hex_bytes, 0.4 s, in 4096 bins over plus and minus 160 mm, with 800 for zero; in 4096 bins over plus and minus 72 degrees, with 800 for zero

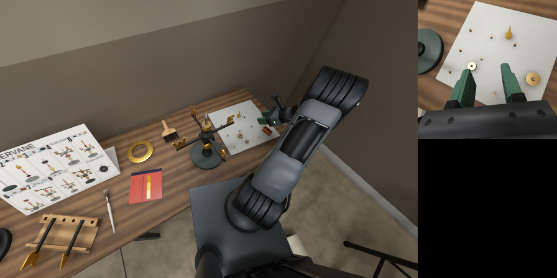R 283 619 525, -63 66 42, 57 1 82, 42. Base. Camera 786, 0 84 54, 100 0 0

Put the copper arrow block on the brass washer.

44FA528A46A97AD92A8CE800800800
